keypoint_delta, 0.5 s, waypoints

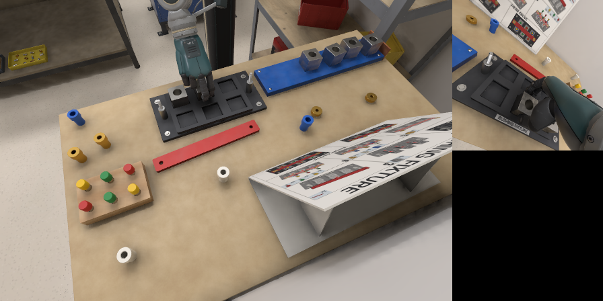R -62 495 452, 0 100 0, 35 0 -94, 38, tips 15 21 124, 24 73 125, 7 74 125, -10 43 56, -22 42 51. Base. Camera 1386, 0 89 46, 100 0 0

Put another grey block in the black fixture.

R500502500498499505501499494t500496500i500502500m500502500r500500500l500500500 B500500500
